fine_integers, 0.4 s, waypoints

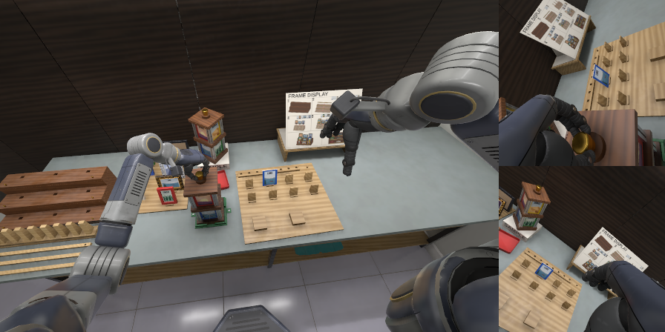R 399 -240 568, 0 0 -100, 100 0 0, 96, tips 15 -12 123, 21 106 124, 4 106 125, -13 107 122, -28 104 102. L 586 123 301, 0 1 -100, -58 82 0, 21, tips 16 -33 123, 24 -67 125, 6 -70 125, -10 -40 60, -21 -39 54. Base. Head -7 48. Camera 111 -11 870, 66 -8 -75, -12 -99 0
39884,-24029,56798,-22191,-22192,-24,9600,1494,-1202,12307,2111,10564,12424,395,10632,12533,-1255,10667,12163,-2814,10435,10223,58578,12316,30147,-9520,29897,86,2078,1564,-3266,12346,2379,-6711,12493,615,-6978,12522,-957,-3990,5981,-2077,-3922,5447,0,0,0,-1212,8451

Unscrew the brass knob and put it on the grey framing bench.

39941,-24023,56783,-22187,-22190,-15,9600,1492,-1200,12307,2112,10562,12425,393,10631,12533,-1256,10666,12164,-2815,10434,10224,58740,12322,30108,-21583,22836,-24,572,1796,-5999,11098,2175,-5212,11994,514,-5164,11813,-1003,-4119,5710,-2093,-4028,5217,-3,-4,2,-1212,8451
